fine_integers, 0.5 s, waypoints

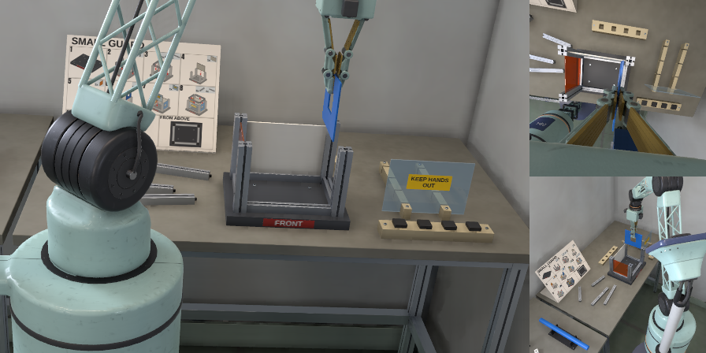R 528 -478 322, 0 0 -100, 0 -100 0, 3. Base. Camera -1125 -116 888, 89 -12 -44, -9 -99 9
52794,-47809,32230,-31384,-39,-7,257,0,0,0

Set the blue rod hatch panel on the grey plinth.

52798,-50346,31851,-31397,-32,-25,4,7,21,-1
